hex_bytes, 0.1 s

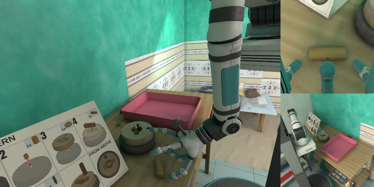R 51 438 475, -82 57 3, 49 66 57, 118, tips 0 -118 127, 110 -36 130, 36 50 147, 13 -17 94, -58 -19 147. Base. Camera 489, -3 34 94, 100 10 0

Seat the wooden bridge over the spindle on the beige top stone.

7F680A877800800800400800800800800800800800800800800800800800800800800800800
